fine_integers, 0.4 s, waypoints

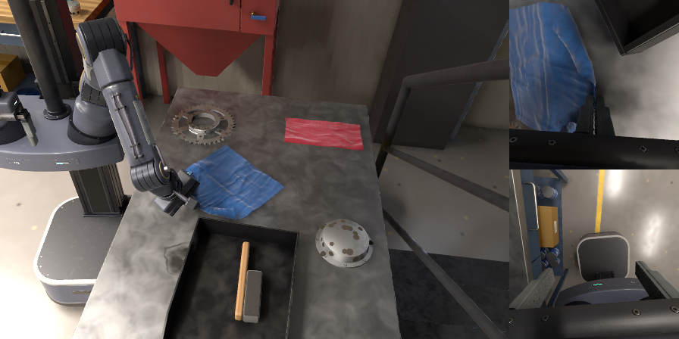R 373 58 245, 0 0 -100, 0 -100 0, 110. L 383 478 24, -34 38 -86, 57 -64 -51, 2. Camera 1137 570 903, -71 7 -70, 5 100 4
37259,5836,24463,31403,11,-33,11000,38335,47838,2358,-24593,-9403,2611,188

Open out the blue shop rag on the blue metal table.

37263,5832,24464,31400,11,-32,11000,38333,47851,1849,-25715,-9841,2061,0
